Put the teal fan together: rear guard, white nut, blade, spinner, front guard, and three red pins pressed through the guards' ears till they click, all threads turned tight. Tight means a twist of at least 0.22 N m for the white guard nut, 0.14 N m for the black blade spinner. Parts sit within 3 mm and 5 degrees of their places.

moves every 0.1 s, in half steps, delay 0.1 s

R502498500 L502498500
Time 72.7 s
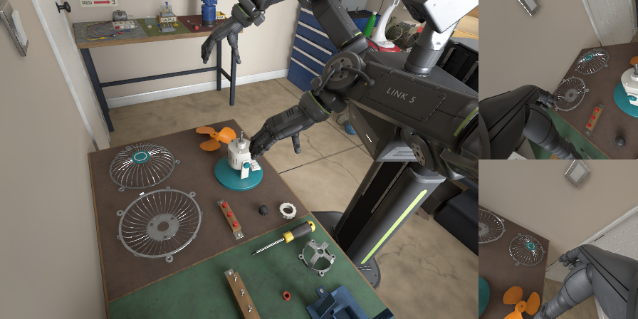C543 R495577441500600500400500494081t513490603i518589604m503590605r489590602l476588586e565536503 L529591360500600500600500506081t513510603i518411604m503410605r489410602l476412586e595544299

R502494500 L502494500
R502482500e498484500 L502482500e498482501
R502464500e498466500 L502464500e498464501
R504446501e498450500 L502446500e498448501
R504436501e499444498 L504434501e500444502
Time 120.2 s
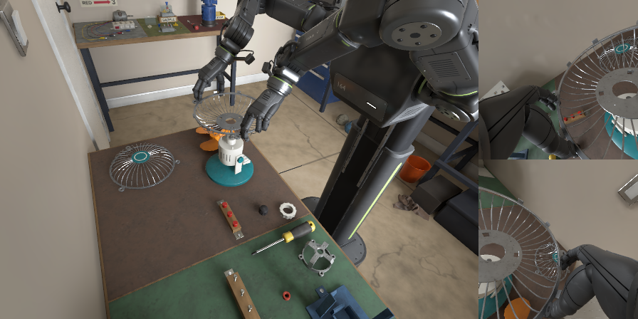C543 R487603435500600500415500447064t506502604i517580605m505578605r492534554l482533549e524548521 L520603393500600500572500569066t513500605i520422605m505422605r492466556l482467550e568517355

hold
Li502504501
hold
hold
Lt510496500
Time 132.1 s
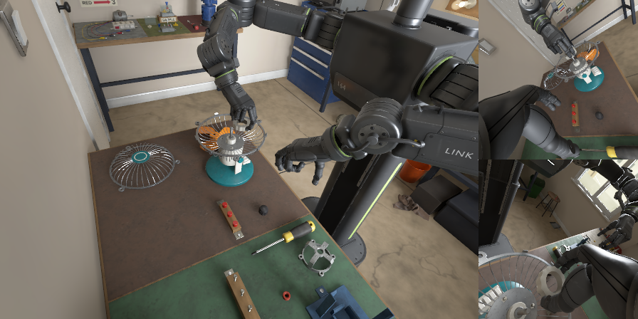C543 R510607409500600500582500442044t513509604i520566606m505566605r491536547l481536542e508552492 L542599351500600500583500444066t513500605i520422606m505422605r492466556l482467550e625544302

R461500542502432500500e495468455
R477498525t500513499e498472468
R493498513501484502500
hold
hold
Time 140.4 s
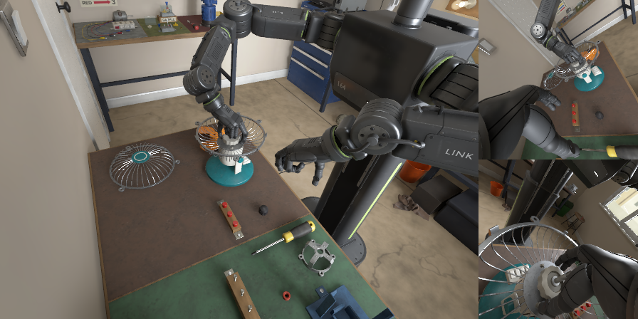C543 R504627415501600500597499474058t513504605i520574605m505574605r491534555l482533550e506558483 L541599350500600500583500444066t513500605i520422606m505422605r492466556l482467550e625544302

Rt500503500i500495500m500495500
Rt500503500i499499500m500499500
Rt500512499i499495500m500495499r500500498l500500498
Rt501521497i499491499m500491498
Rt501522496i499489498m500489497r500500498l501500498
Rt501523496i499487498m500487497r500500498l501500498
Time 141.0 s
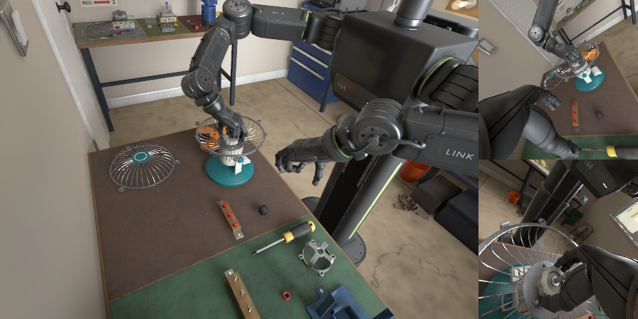C543 R504627415501600500599499483044t513511605i520567606m505567605r491534554l482533549e505557480 L542599350500600500583500444066t513500605i520422606m505422605r492466556l482467550e625544302

Ri499487498r500500498
R501498502t501523495r500500498l500500498
Rr500500498l500500498
R501498504
Rr500500498l500501498
hold
Rr500501498
hold
R501498502500524502500e502490515
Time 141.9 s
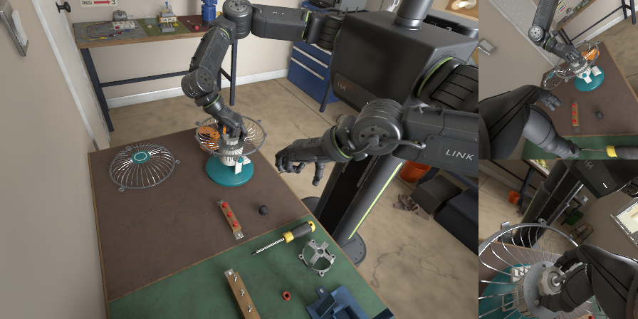C543 R504627415501600500599499483043t513511604i520566605m505567605r492534549l482534544e505557480 L542599350500600500583500444066t513500605i520422606m505422605r492466556l482467550e625544302

R501498502500568502500r500501499l500501499
R501498502500608502500e517486582
R501498504500630500500
R501498504498634500500e528472587
R501500504500632500500e529468575
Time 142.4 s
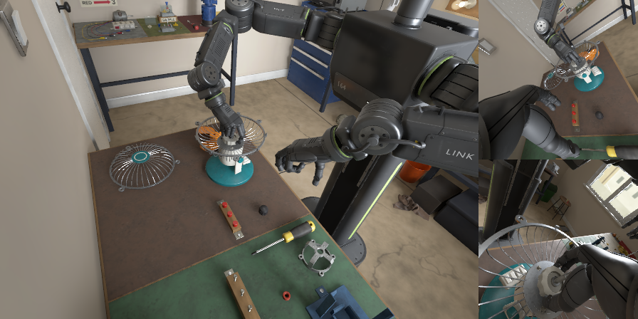C543 R504627415500600501578501437043t512511604i521566605m505567605r492535548l482535543e508555491 L542599350500600500583500444066t513500605i520422606m505422605r492466556l482467550e625544302

R499500504500624502500e525468556
R501498502498610501500e519462532
R503498503496596499500t503522496m500486496r500501499e514478526
R505500503498590500500e510518527
R505500503500602500500e507562531
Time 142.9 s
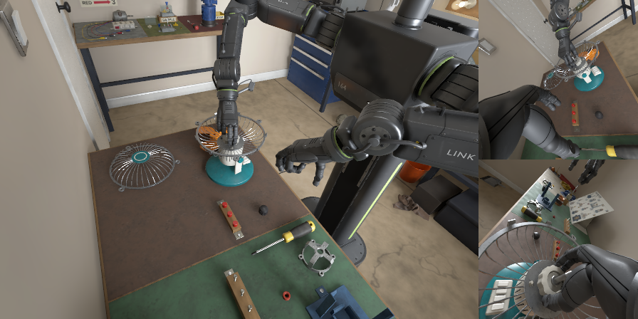C543 R504627415500600501502501400043t513511604i521567605m505567605r492536547l482535543e513548503 L542599350500600500583500444066t513500605i520422606m505422605r492466556l482467550e625544302

R501498502500618502500
R500498502499632504500
R500498502497638503500e472532437
R502498500498640501500e462500398
R504498499500640502500e458432347
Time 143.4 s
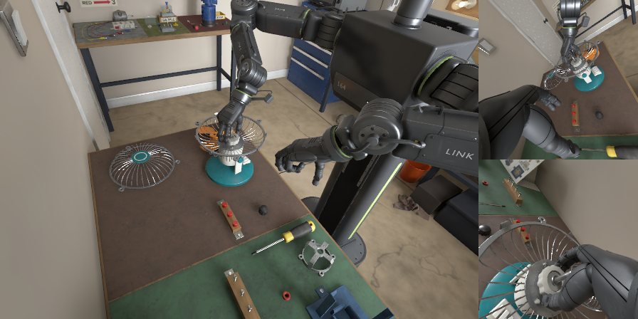C543 R504627415501600501426502432043t513512605i521567605m505568605r492536547l482535543e511559503 L542599350500600500583500444066t513500605i520422606m505422605r492466556l482467550e625544302

R504498499502638500500e476374306
R501498502503638503500e502354292
R501496504505640503500t505521496i498486498e527378307
R501496504505642503500e542410333
R501496504503642503500e544442363
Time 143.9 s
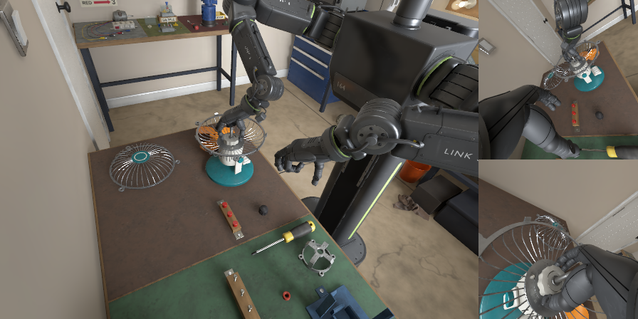C543 R504627415502600499404502527043t513511605i521567605m505567605r492536547l482535543e508539467 L541599350500600500583500444066t513500605i520422606m505422605r492466556l482467550e625544302

R501496502501632502500t501517497i498490499m500490498e538468396
R502496500502594500500t499506500i499497500m500497500
R502496500500550500500t499501500i500501500m500502500e512496468
Rt500499500i500502500m500502500
Ri500502500m500502500
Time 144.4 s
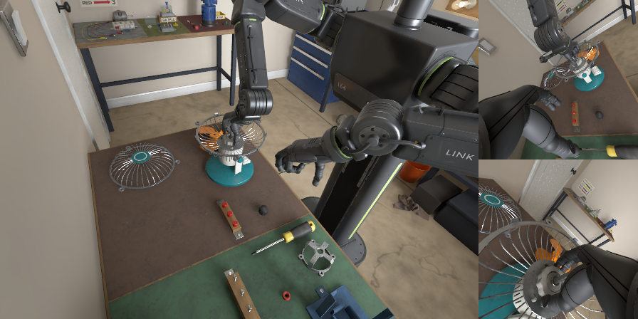C543 R504627415500600500454500589046t514509605i521567606m505567605r492536547l482535543e514531447 L542599350500600500583500444066t513500605i520422606m505422605r492466556l482467550e625544302

Rt500499500i500503500m500502500
Rt500494500i500506500m500505500r500499501l500500501
Rt499491500i500509500m500509500r500500503l500499503
Rt499493500i499506500m500507500r500499503
Rr500497504l501499505
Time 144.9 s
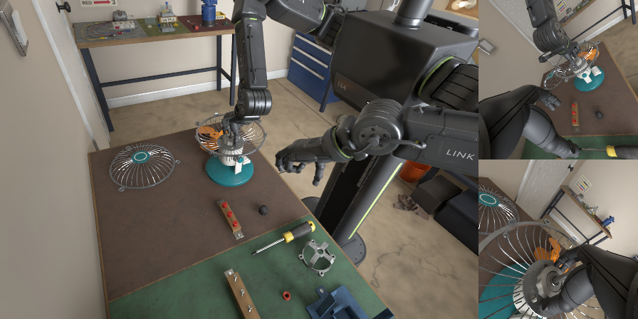C543 R504627415500600500456500590058t514504605i521575606m505574605r492536548l482534544e515531447 L542599350500600500583500444066t513500605i520422606m505422605r492466556l482467550e625544302

R501500502500492500500t499500500r500498505
R501500502500454500500l501499503
R500500502500412500500r500501503
R501498502500380500500r500500502l500500501e498476541
R501498502500368500500
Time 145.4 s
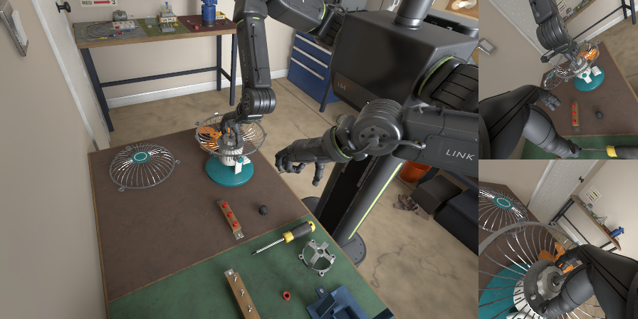C543 R504627415500600500437500578064t512501605i520577606m505578605r492534554l482533549e515529448 L542599350500600500583500444066t513500605i520422606m505422605r492466556l482467550e625544302

R503498503498364500500e476504597
R503500503498364500500e463536639
R503500503498364500500e460568676
R501500502498364500500e477584690
R501498504498364501500e499586687
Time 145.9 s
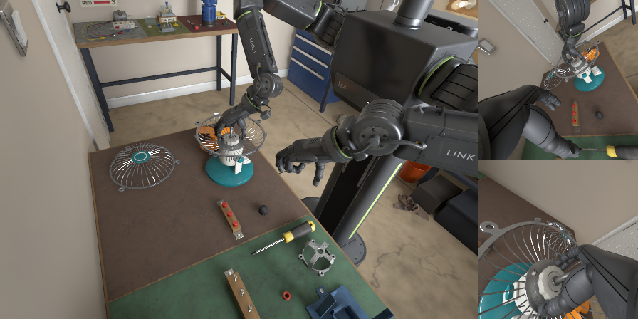C543 R504627415501600501401501489064t512501605i520577606m505578605r492533556l482533550e510531470 L542599350500600500583500444066t513500605i520422606m505422605r492466556l482467550e625544302

R500500506498364501500e517578665
R499498506498368501500e523554621
R499500504496372499500e519510563
R498498500494392499500e511464505
R497496497494416499500e503450472
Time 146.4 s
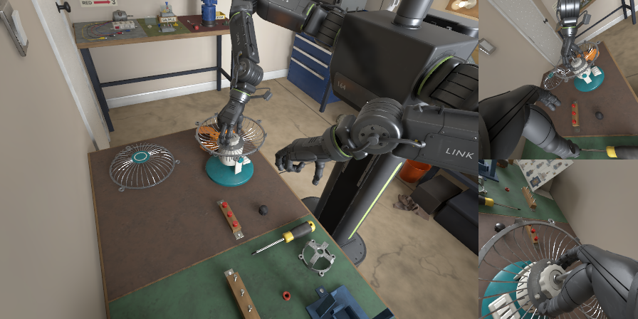C543 R505627416501600503456503410064t512501605i520577606m505578605r492533556l482533550e512544500 L542599351500600500583500444066t513500605i520422606m505422605r492466556l482467550e625544302

R493494496496436501500e498482483
R495496497498444501500e495534511
R498498500498436501500e494580532
R501498504498412500500
R501498504499388498500
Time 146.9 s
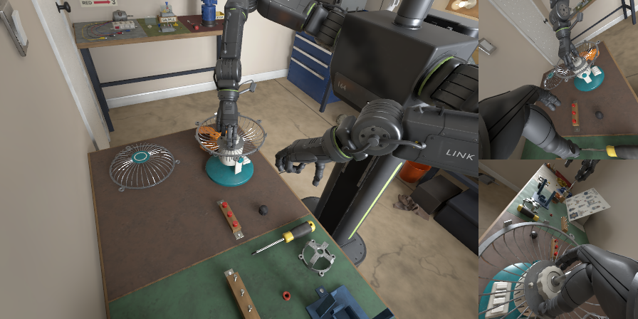C543 R504627415500600501508501400064t512501605i520577606m505578605r492533556l482533550e512544500 L542599350500600500583500444066t513500605i520422606m505422605r492466556l482467550e625544302

R503496503499370498500
R504496499497364497500e470546420
R505498497496362499500e471520400
R504498499498372500500t500502500i500498500m500497500
R502498499500408500500t500507500i500492500m500491500e484498416
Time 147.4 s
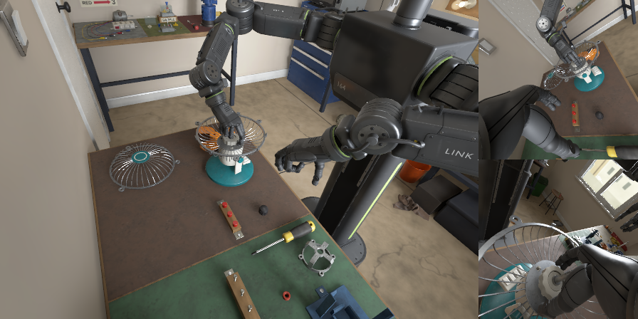C543 R504627415500600500583500445064t512501605i520577606m505578605r492533556l482533550e507558491 L541599350500600500583500444066t513500605i520422606m505422605r492466556l482467550e625544302

R502498500502450500500t500510500i500489500m500488500
R501500502502480500500t500510500i500490500m500489500e498486475
Rt500508500i500496500m500495500
Rt500502500m500498500
Rt501511499i500495499m500494498r500500498l500500498
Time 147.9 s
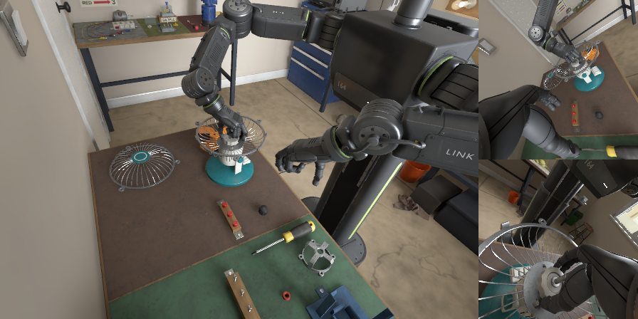C543 R504627415501600500599499483046t512509605i520568606m505567606r492533556l482533550e505557480 L542599350500600500583500444066t513500605i520422606m505422605r492466556l482467550e625544302

Rt502519497i499490498m500490497
Rt502521496i499489498m500489497r500500497l501500498
R501500502500528502500t502523495i499487498m500486496l501500498
R501500502500572502500m500486497r500500498
R501500502500612500500r500500498l500500498e518490587
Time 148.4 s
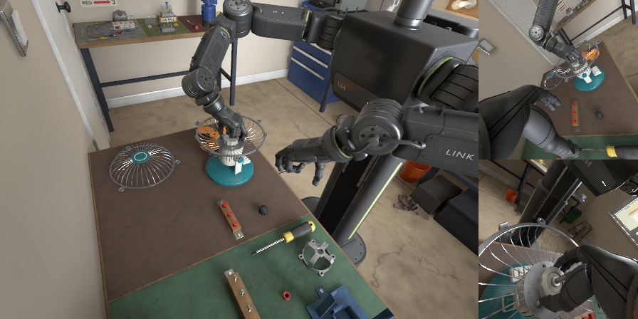C543 R504627415500600500597500476043t513511605i520566605m506567605r492533553l483533547e505557481 L542599350500600500583500444066t513500605i520422606m505422605r492466556l482467550e625544302

R500498502500632500500r500500498l500500498
R499498504500636500500
R499500504500632500500r500500498l500500498
R499500504498622501500e525468556
R501500504498608501500e519460532
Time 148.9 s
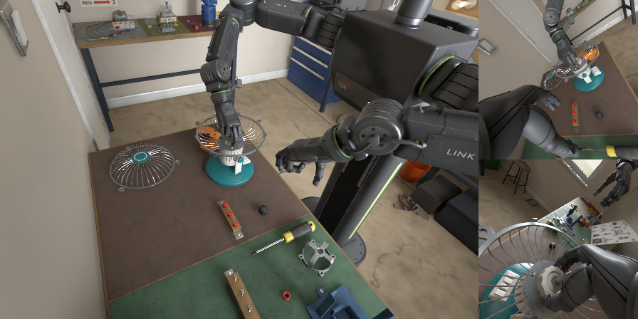C543 R504627415500600502538502407043t513511604i521567605m506567605r492533550l482533545e510552498 L542599350500600500583500444066t513500605i520422606m505422605r492466556l482467550e625544302

R503500503498596500500r500501499l500501499e513482524
R505500503499592498500e510524527
R503500503500606500500e505564528
R501500504500624502500r499501499l500501499
R499498504499638504500e482558473
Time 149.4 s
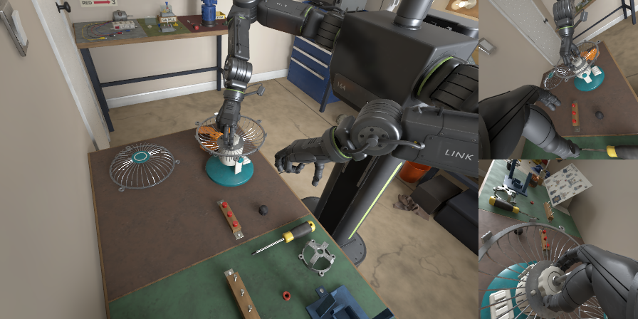C543 R505627415502600502465502406043t511512604i521567605m506568605r492534548l482534543e513553505 L541599350500600500583500444066t513500605i520422606m505422605r492466556l482467550e625544302

R500498502497642503500t504521496m499484496e468530430
R501498502498640501500e460490389 Le496498501
R504500499500638500500t502521496r500501499e462424340
R504500501502638500500e479368301
R501498502505640503500e507356291
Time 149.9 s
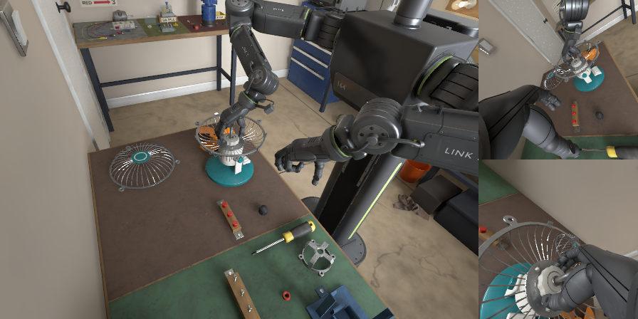C543 R504627415503600499402502481043t513512604i520567605m505568605r491535547l482535543e507556491 L541599351500600500583500444066t513500605i520422606m505422605r492466556l482467550e625544302

R501498504505640503500e528386311
R503498505505640503500e544416338
R501498504503640503500e543450370
R501496502502626500500t500514498i498491499m500491498e536472404
R502496500500586500500t499504500i500498500m500498500
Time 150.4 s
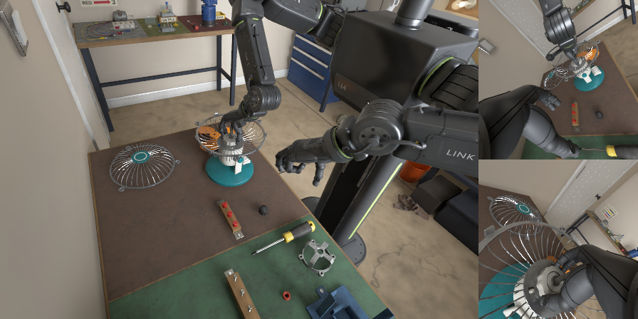C543 R504627415500600500433500574043t515511605i521566605m505566605r491536547l482535543e512533454 L542599350500600500583500444066t513500605i520422606m505422605r492466556l482467550e625544302

R504498501500542500500t499500500i500501500m500501500
Rt500499500i500502500m500502500
Rt500499500i500502500m500502500
R501498502t500498500i500503500m500502500
Rt499493500i500507500m500506500r500500501l500500501
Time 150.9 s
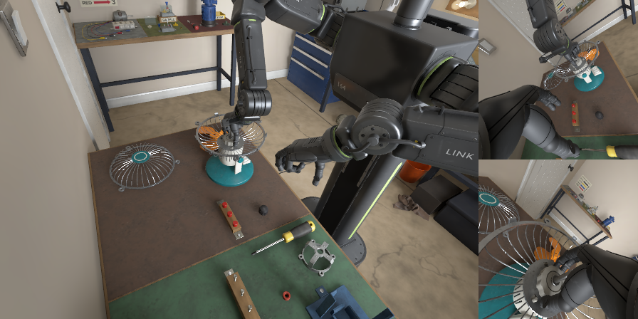C543 R504627415500600500456500590048t514509605i521570605m505570605r491536547l482535543e514531447 L542599350500600500583500444066t513500605i520422606m505422605r492466556l482467550e625544302

Rt499492500i499510500m500509500r500499505l500498504
Ri499506500m500506500r500499504l500499503
Rm500503500l501498503
R501500502500486500500r500498503l501499504
R500500502500446500500e507480504
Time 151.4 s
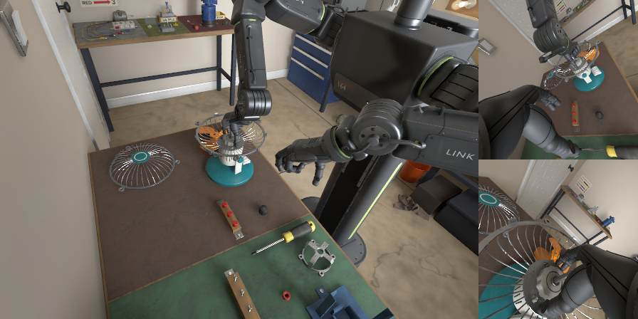C543 R504627415500600500455500589064t513501605i520578605m505577605r492534551l482533546e514531447 L542599350500600500583500444066t513500605i520422606m505422605r492466556l482467550e625544302

R500498502500404500500
R501498502500376500500t500501500r500500501e498474543
R503498503500366500500r500501501e487484567
R505500503498364500500e471510606
R503500503498364500500r500501501l500500501e464538646
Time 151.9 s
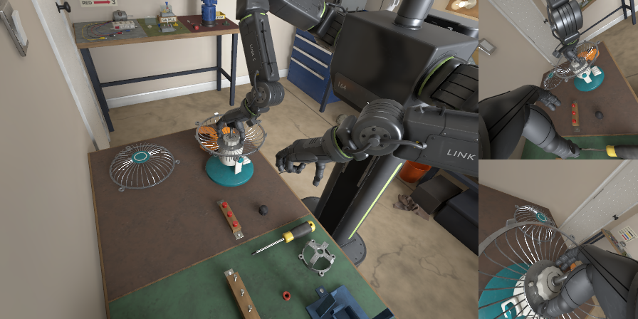C543 R504627415501600501406500535064t513501605i520578605m505577605r492533554l482532549e515527453 L542599350500600500583500444066t513500605i520422606m505422605r492466556l482467550e625544302

R503500503498364500500e466570679
R501498502498364500500r500500501e481586691
R501498504498364501500e502586684
R499498506498366501500e518574653
R499500506498368501500e523548613
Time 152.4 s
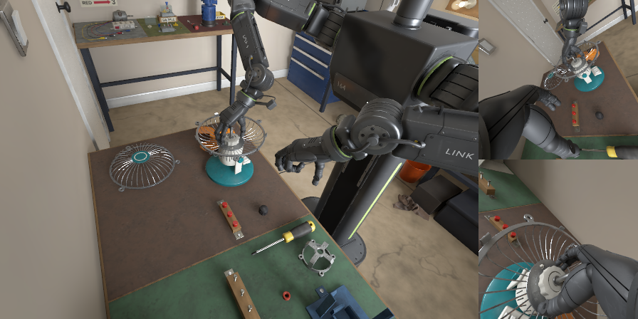C543 R505627415501600502421502439064t513501605i520578605m505577605r492533555l482532550e509539487 L541599350500600500583500444066t513500605i520422606m505422605r492466556l482467550e625544302

R499500504496376499500e518500552
R498498500494396499500e509460496
R494494499494422499500e502452474
R493494496496438501500e497490487
R497496497498444501500i500499500e496542517
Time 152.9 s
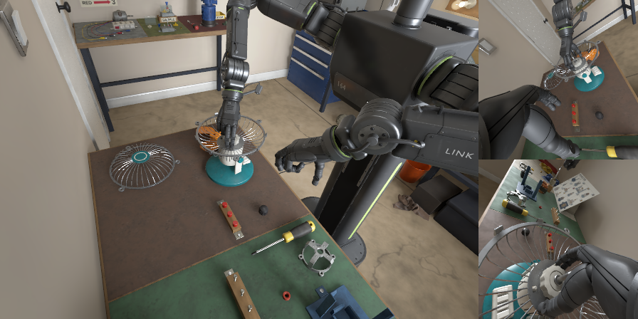C543 R505627415501600501488502401064t513501605i520578605m505577605r492533555l482532550e512539498 L541599350500600500583500444066t513500605i520422606m505422605r492466556l482467550e625544302

R500500500498436501500
R501500504498412500500
R501498504498386500500
R504496501499368498500
R504498499499362498500
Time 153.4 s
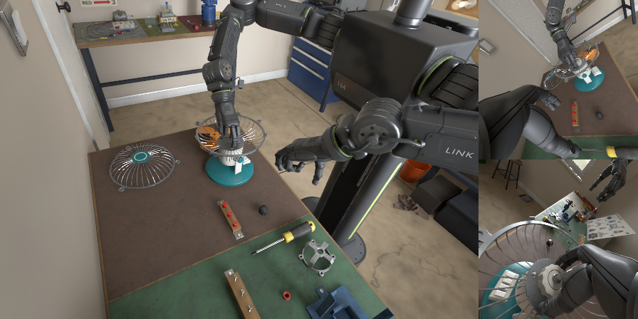C543 R504627416499600501548502412064t513501605i520577605m505578605r492533555l482532550e511553500 L542599351500600500583500444066t513500605i520422606m505422605r492466556l482467550e625544302

R505498497499362498500e472522398
R502498499499376498500t499504500i500496500m500496500e478504398
R502498499498414500500t499509500i500491500m500491500
R502498500500452500500t500512500i500488500m500488500e495490455
R501498502t500503500i500497500m500496500
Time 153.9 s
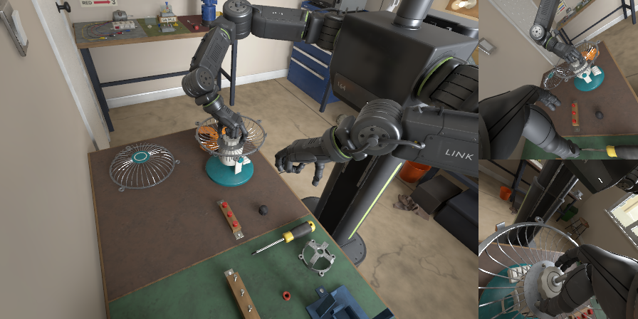C543 R504627415501600499598499479052t512507605i520571605m505572605r492533555l482532550e506558483 L542599350500600500583500444066t513500605i520422606m505422605r492466556l482467550e625544302

Rt500506500i500497500m500497500r500500499l500501499
Rt501515498i500494499m500495498r500500498l501500498
Rt502523496i499489499m500490498r500500497
Rl501500498
R501498502500502502500t502523495i499487498m500488497r500500498l500500498
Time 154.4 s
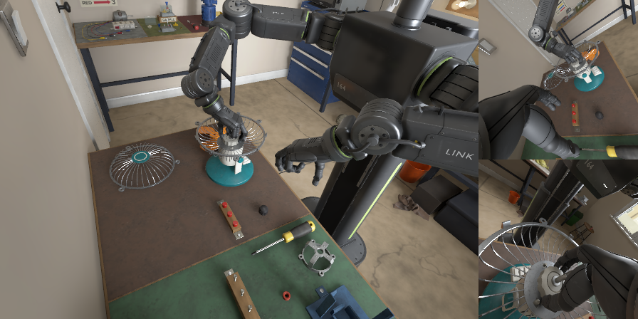C543 R504627415501600500599499484044t513511605i520568605m505568605r492533553l483533548e505557480 L542599350500600500583500444066t513500605i520422606m505422605r492466556l482467550e625544302

R503500503500532502500r500500498l500500498
R501500502500576502500r500500498l500500498e509492556
R501500502500614500500r500500498
R501498504500632500500m500489498r500500498l500501498e524478593
R501498504500636500500
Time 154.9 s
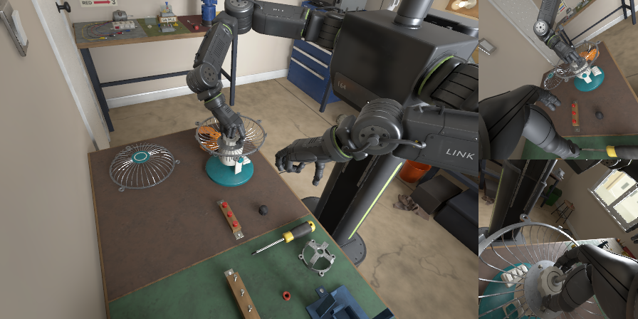C543 R504627415500600501582501443043t512511604i520567605m505567605r492533550l482533546e507556488 L542599350500600500583500444066t513500605i520422606m505422605r492466556l482467550e625544302

R501500504500632500500e528472571
R501500502498622500500m500488497r500501499l500501498e524466551
R501500502498608500500e517464531
R503498503498594500500e512484519
R506500501498592500500r499501499l500501499e510532527
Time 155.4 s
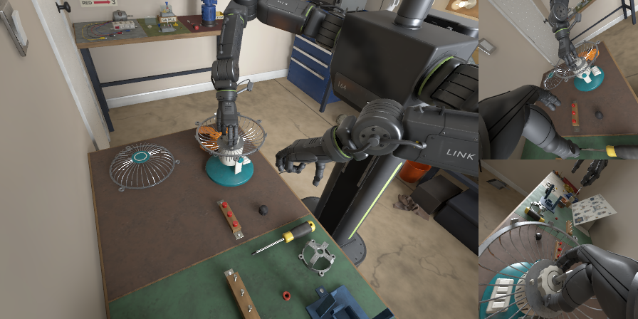C543 R504627415500600502505502400043t512512604i521568605m505568605r492534548l482534543e512549502 L542599350500600500583500444066t513500605i520422606m505422605r492466556l482467550e625544302

R505500503500608500500
R501500502500626502500
R500498502499638504500t506521496i498486498m500486497r500501499
R500498500499640504500e466532428
R502498500499640504500e460494389
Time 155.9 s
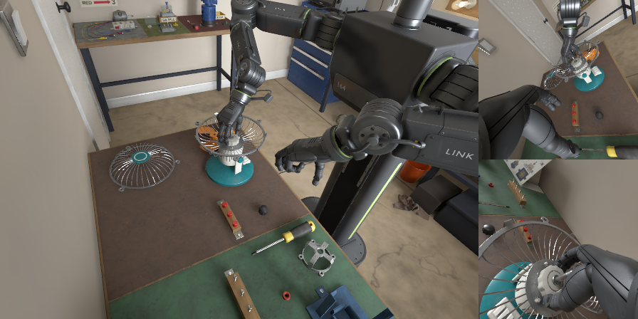C543 R504627415502600501429502430043t512513604i520569605m505569605r491535547l482535542e512558504 L542599350500600500583500444066t513500605i520422606m505422605r492466556l482467550e625544302

R505500497500638502500e461414334
R504500499501638502500e482364298
R501498502503640503500e511354290
R501498504505640503500e532388314
R501496504505642503500e543420342
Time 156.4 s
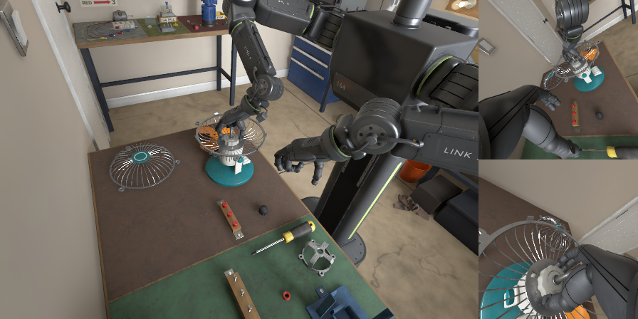C543 R504628415502600499403502524043t513512604i520568605m505568605r491536547l482535542e507542472 L541599350500600500583500444066t513500605i520422606m505422605r492466556l482467550e625544302

R499498504504640501500e542452374
R500498502502624500500t501514498i499492499m500493499e535474408
R502498500500580502500t499503500i500499500m500499500
Rt499500500i500502500m500502500
R501498502500510500500t500499500i500502500m500502500
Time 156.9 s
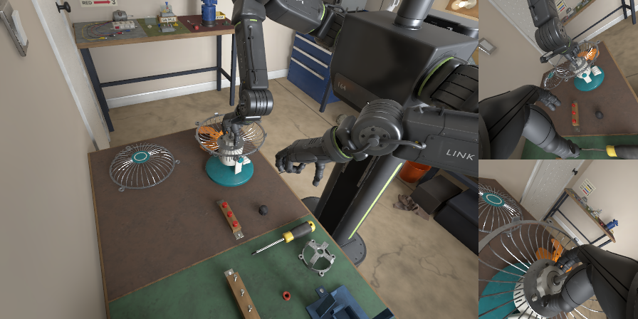C543 R504628415500600500454500589045t513510605i520569605m505568605r491536547l482535542e514531448 L542599350500600500583500444066t513500605i520422606m505422605r492466556l482467550e625544302

R501498502i500502500m500502500
Rt500498500i500503500m500503500
Rt500492500i500507500m500507500r500500501l500499502
Rt500491500i500508500m500508500r500499503
Ri500505500m500505500r500497504l501498505
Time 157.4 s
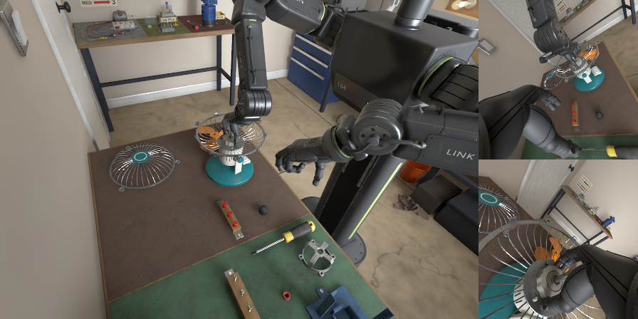C543 R504627415501600500455500589057t513505605i520575605m505574605r492535548l482535543e515531447 L542599350500600500583500444066t513500605i520422606m505422605r492466556l482467550e625544302

Rt500498500r500499505l500499503
R500498502500484500500
R500498502500442500500r500500502l500500501
R499498504500400500500r500500502l501500501
R501500502500374500500e495476546
